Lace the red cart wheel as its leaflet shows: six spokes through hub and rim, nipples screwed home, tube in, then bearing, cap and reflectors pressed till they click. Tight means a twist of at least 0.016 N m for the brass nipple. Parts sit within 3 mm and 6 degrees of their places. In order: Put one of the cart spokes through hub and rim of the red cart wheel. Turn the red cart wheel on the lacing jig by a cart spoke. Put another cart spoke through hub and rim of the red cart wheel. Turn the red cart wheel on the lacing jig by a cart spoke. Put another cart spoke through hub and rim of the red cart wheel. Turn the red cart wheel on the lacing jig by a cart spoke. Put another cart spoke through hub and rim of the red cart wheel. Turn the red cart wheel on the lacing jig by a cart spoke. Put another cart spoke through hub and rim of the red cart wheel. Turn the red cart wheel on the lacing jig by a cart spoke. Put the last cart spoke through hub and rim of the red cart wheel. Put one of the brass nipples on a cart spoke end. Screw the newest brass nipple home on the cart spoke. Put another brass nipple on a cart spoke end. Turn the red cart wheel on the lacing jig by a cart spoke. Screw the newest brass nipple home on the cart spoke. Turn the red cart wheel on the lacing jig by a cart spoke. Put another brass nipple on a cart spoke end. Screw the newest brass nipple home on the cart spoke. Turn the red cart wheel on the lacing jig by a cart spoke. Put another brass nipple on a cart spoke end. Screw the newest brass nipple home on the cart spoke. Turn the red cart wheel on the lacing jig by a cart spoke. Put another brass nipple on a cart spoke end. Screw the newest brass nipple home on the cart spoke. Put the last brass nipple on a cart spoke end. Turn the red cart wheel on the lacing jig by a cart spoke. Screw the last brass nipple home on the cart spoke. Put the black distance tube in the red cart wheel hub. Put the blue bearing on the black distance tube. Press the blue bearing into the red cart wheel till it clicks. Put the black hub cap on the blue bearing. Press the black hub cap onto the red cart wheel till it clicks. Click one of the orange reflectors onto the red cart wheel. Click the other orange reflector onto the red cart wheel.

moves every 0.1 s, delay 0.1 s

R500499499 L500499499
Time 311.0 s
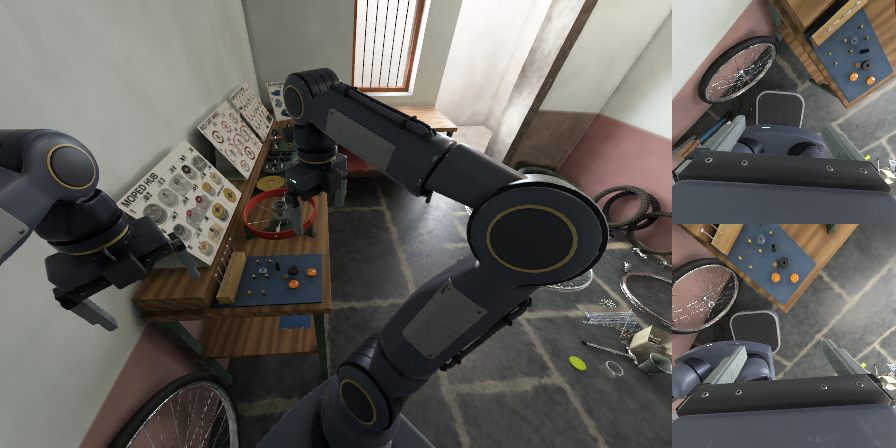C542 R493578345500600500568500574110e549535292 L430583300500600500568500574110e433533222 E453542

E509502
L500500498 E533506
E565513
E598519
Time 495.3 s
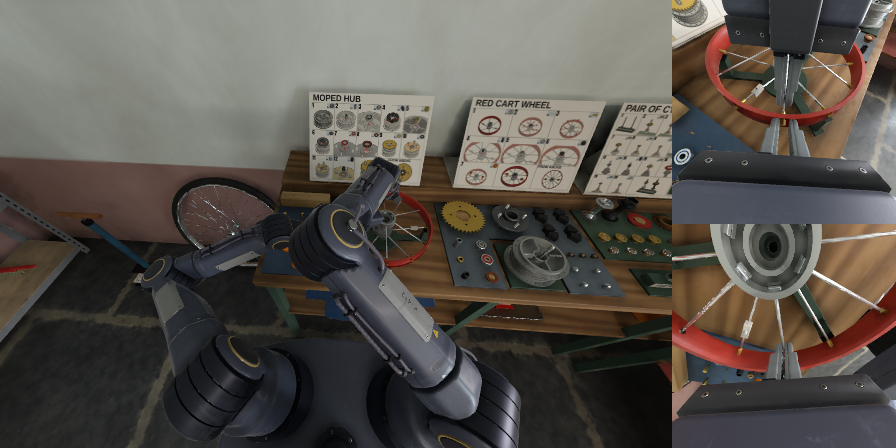C552 R515648357475596487544499410002e499568297 L507649353567566533544500410013e396635314 E505552

L501517501
L503513497
L503503494
L502490494e501497503
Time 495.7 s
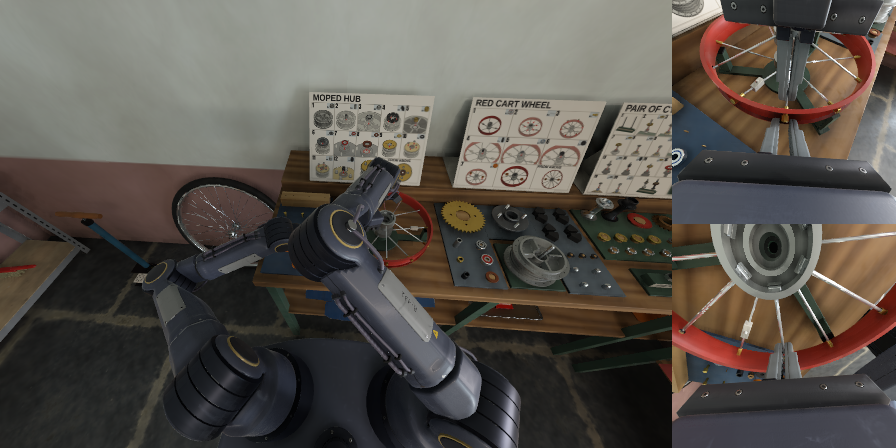C552 R515648357475596487544499410002e499568297 L507653352567566533544500410014e396638312 E505552

L501482497e502491506
L500485500e500492504
L498496504e500496501
L498508504e500506497
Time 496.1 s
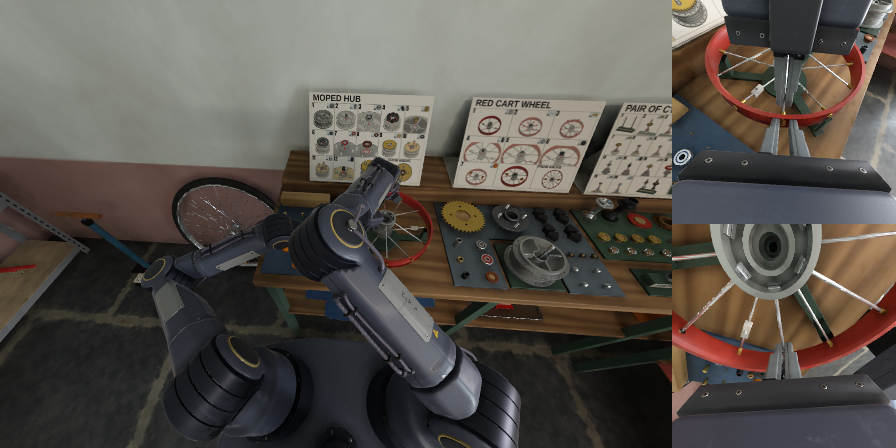C552 R515648357475596487544500410002e499568297 L507649353567566533544500410013e396635314 E505552

L501516501e501512495
L503513497
L503503493
L502490494
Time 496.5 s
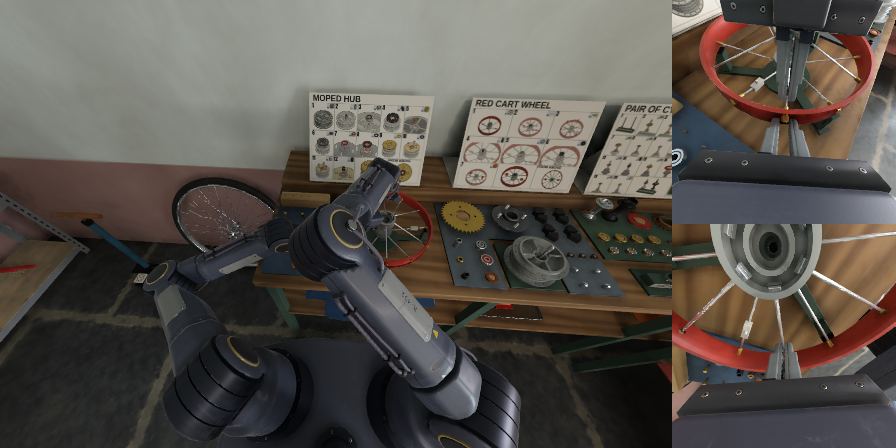C552 R515649357475596487544499410002e499568297 L507654352567566533544500410014e397639312 E505552

L500482497
R499500499501500500500 L500485501
L498495504
L499508504e500508497
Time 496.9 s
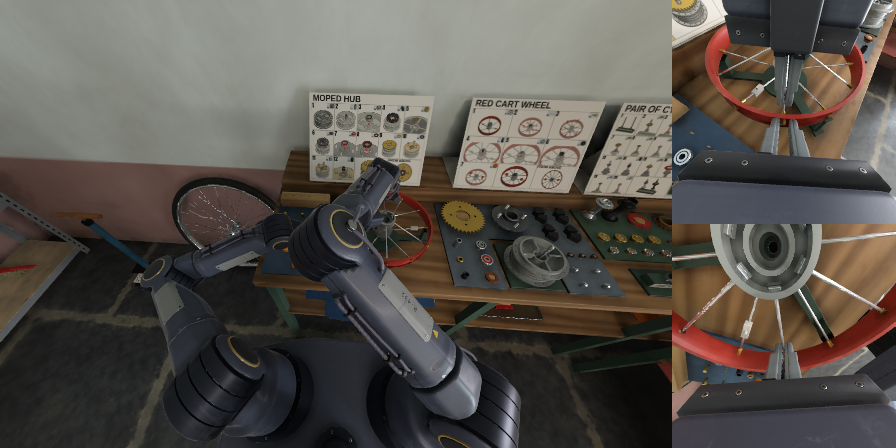C552 R515649357475596487544500410002e499568297 L507649353567566533544500410013e396635314 E505552

L501516501e501514495
L503513497e502511497
L503503493
L502490494
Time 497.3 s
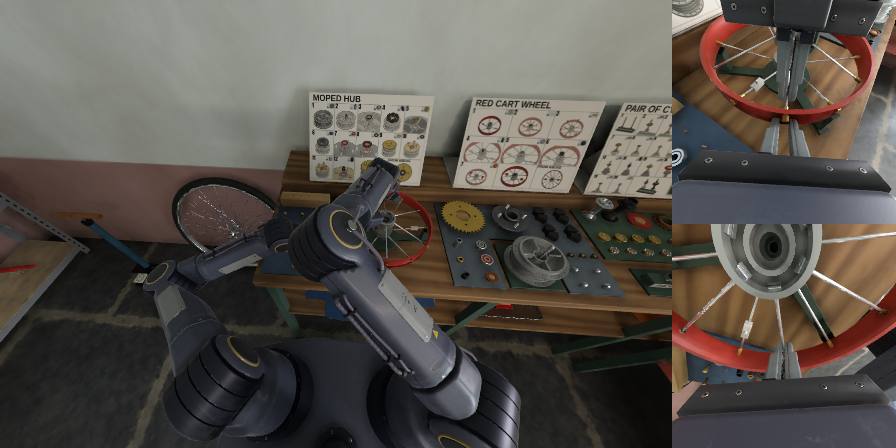C552 R515648357475596487544500410002e499568297 L507653352567566533544500410014e397639312 E505552

L501482497
L500485501
L498495504
L499508504e500508497
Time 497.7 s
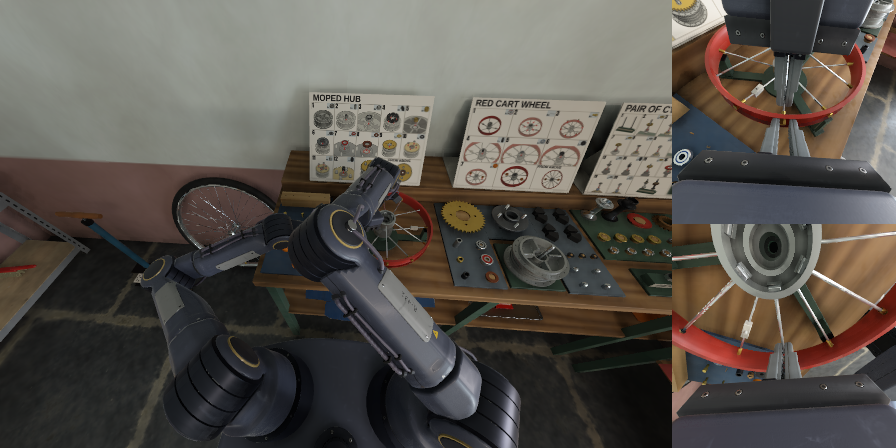C552 R515648357475596487544500410002e499568297 L507649353567566533544500410013e396635314 E505552

L501517501e501514495
L502513497e503510497
L503503493
L502490494
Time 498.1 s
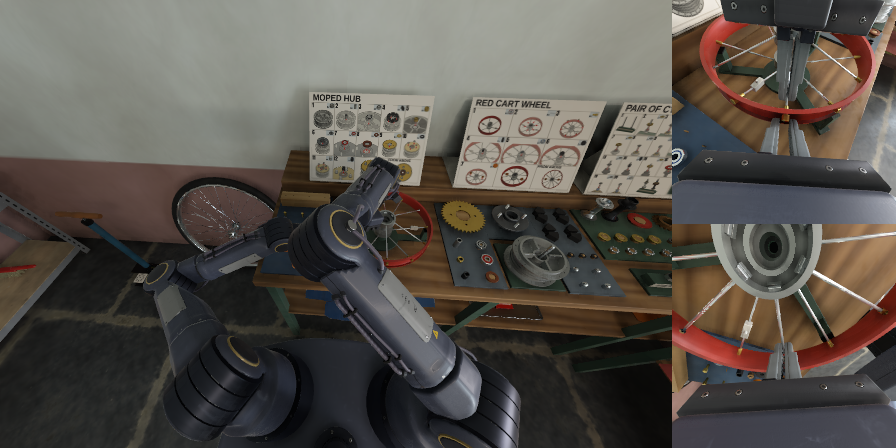C552 R515648357475596487544500410002e499568297 L507653352567566533544500410013e397639312 E505552

L500482497
L499484501
L499495504
L499509504
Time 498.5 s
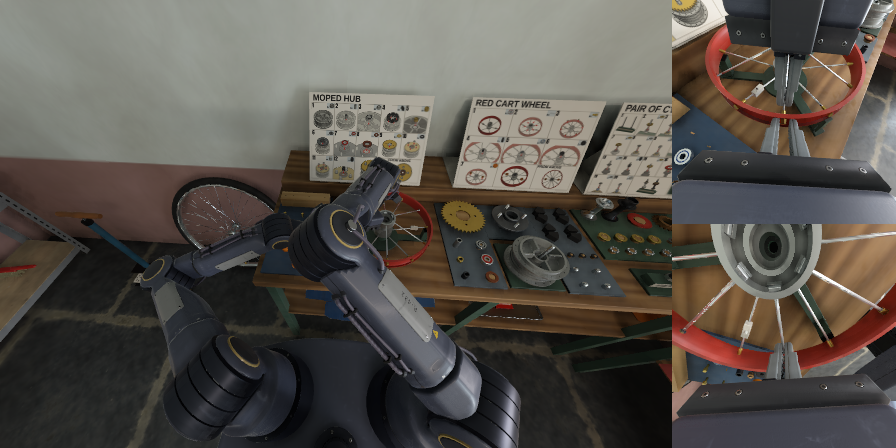C552 R515648357475596487544500410002e499568297 L507649353567566533544500410013e396635314 E505552

L501517501e501514495
L502512497e501512496
L503503493e502506499
L502490494
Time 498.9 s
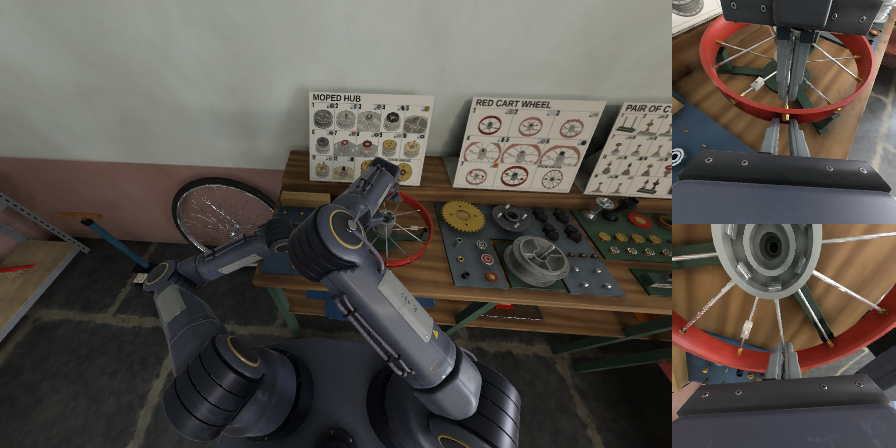C552 R515648357475596487544500410002e499568297 L507653352567566533544500410014e397639312 E505552

L501482498
L500483501
L498495504
L499509504
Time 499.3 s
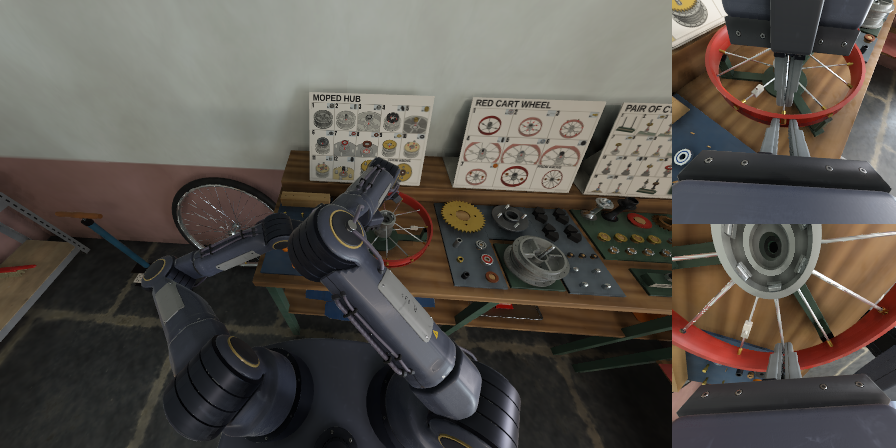C552 R515648357475596487544500410002e499568297 L507648353567566533544500410013e396635314 E505552

L501517501
L502510499
L502500497
hold
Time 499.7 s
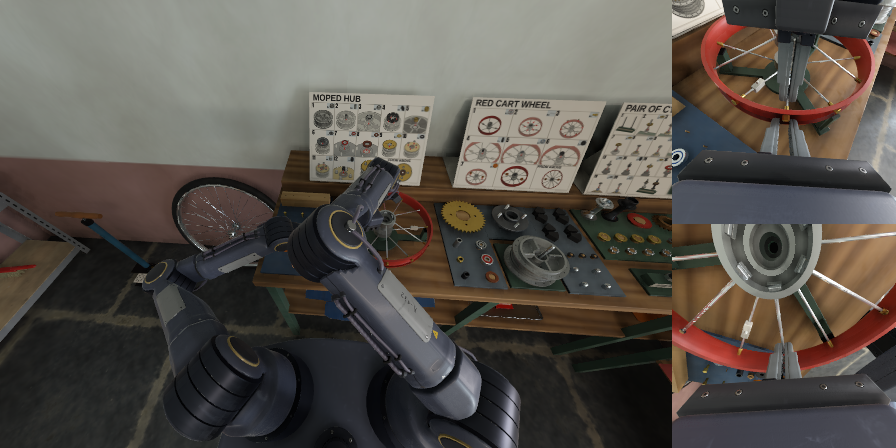C552 R515648357475596488544500410002e499568297 L507652353567566533544500410013e396637313 E505552

L501498498
hold
hold
L501502497e502505499
L502502495
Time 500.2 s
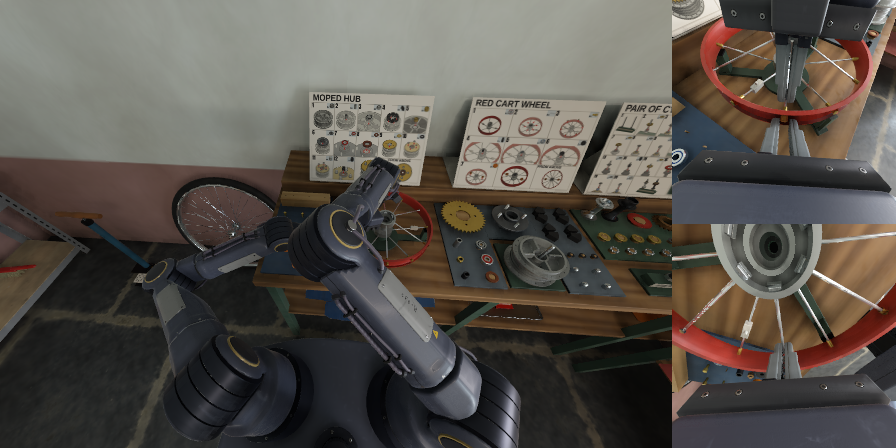C552 R515648357475596487544500410002e499568297 L507653352567566533544500410014e397638313 E505552

L501493496
L500484497
L499485500
L498496504
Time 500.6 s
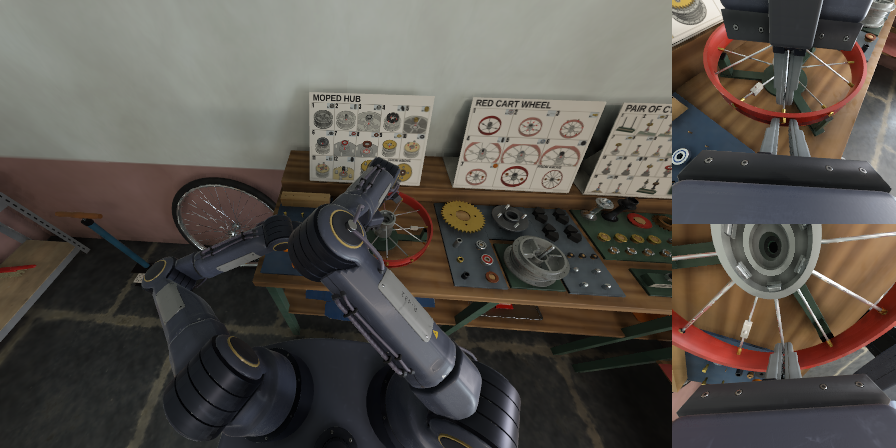C552 R515648357475596487544500410002e499568297 L507648353567566533544500410013e396635314 E505552

L499508505
L501517501e502514495
L503513496
L503503493
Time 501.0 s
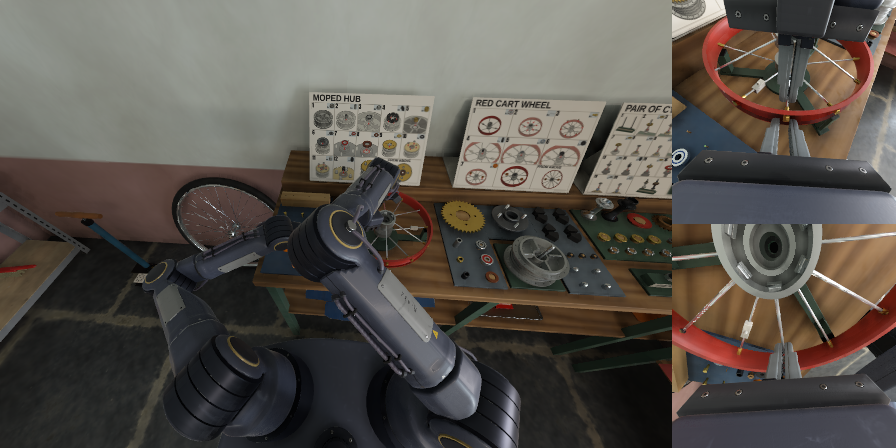C552 R515648357475596488544500410002e499568297 L507653353567566533544500410013e397639312 E505552

L502490494
L500482498
L500483501
L499494504
